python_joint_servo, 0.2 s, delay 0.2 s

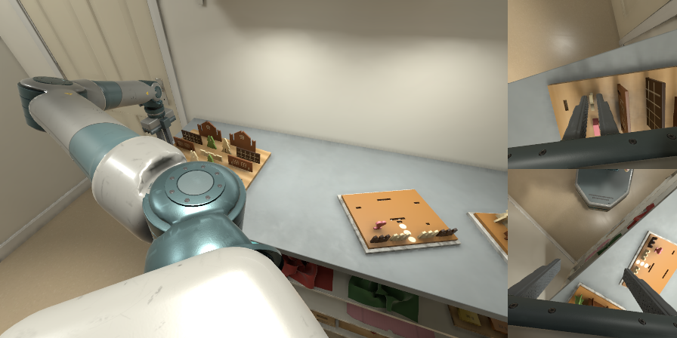R joints 104 17 -84 89 -77 100 -106, 601 -25 300, 0 0 -100, 0 100 0, 128. L joints 83 126 -106 71 -79 71 75, -6 893 44, 0 0 -100, 74 67 0, 18. Torso joints 754. Base. Head 69 43. Camera 83 81 605, 26 68 -68, 93 -36 0
right.servo_j([1.815, 0.302, -1.469, 1.557, -1.337, 1.744, -1.853])
right.gripper.move(0.128)
left.servo_j([1.457, 2.201, -1.848, 1.245, -1.376, 1.245, 1.311])
left.gripper.move(0.018)
torso.move(0.754)
base.move(0.000, 0.000, 0.000)
head.move(1.205, 0.751)

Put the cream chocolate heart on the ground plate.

left.servo_j([1.443, 2.205, -1.828, 1.251, -1.373, 1.256, 1.313])
left.gripper.move(0.000)
